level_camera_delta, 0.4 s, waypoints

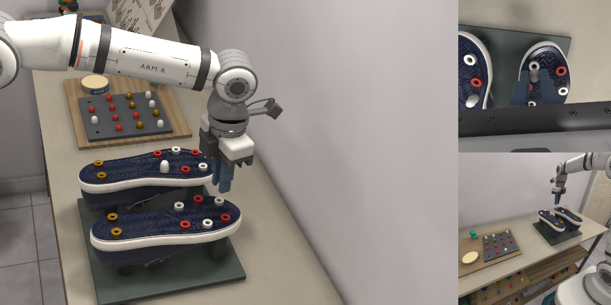R 54 702 843, 0 100 0, 50 0 -87, 14. Base. Camera 1663, 6 60 80, 100 -10 0

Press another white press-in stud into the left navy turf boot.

R500521501500500500486
